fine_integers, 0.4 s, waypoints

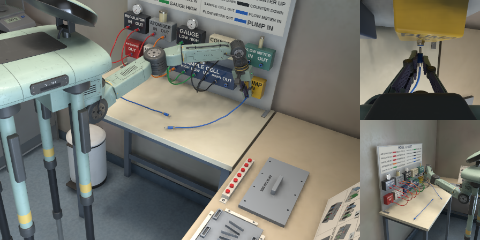R 937 -250 117, 34 -16 -93, 27 -93 26, 11. Base. Camera -470 -1130 984, 62 57 -54, 71 -70 8
93699,-25002,11655,28501,4627,4688,1143,0,0,0

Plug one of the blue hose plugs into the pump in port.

95165,-24589,11660,28447,4603,4853,0,-19,1,-3
